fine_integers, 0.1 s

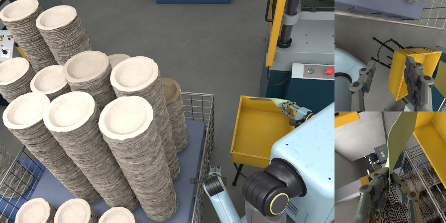R 407 -283 788, 97 7 -23, -24 28 -93, 1. L 329 191 710, 44 -37 -82, 63 -52 58, 55. Camera -132 559 1944, 58 -25 -78, -53 -84 -13
40730,-28339,78760,-11757,14775,-8445,120,32937,19094,71044,23197,10870,3360,5465

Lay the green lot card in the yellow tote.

40766,-28300,78033,-11747,14769,-8451,0,32952,19090,70347,23199,10865,3353,5524
